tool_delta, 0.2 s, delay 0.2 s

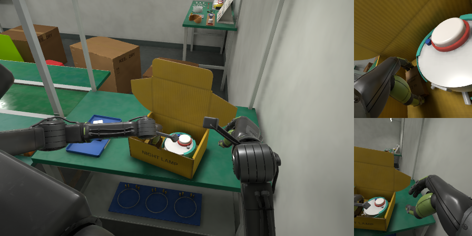R 151 420 460, -24 80 55, 58 -34 74, 26, tips 15 26 125, 24 68 125, 6 68 125, -10 40 66, -21 39 60. L -72 689 700, -12 99 11, -23 8 -97, 81, tips 15 -2 125, 23 -97 125, 6 -99 125, -10 -43 56, -22 -42 51. Base. Camera 716, 2 62 79, 100 -4 0

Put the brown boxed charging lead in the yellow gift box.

R500500500500500500499t500500500i500500500m500500500r500500500l500500500 L500500500500500500512t500508500i500495500m500494500r500501502l501501502 B500500500
